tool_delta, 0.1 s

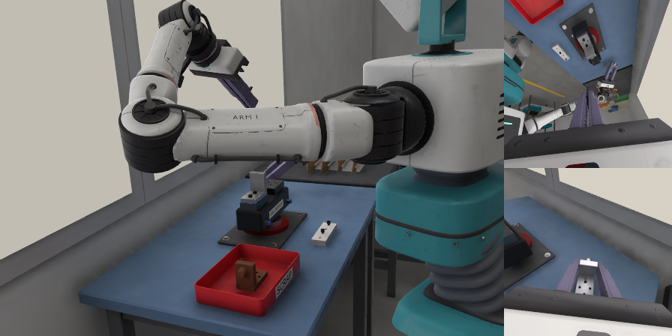R 13 437 1392, -80 58 -16, -20 0 98, 40. L -13 142 1041, 45 67 59, -75 -8 66, 4. Base. Camera 1355, -2 27 96, 100 6 0

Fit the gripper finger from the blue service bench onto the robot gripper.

R528483471511500493490 L500499500500500500496 B500500500
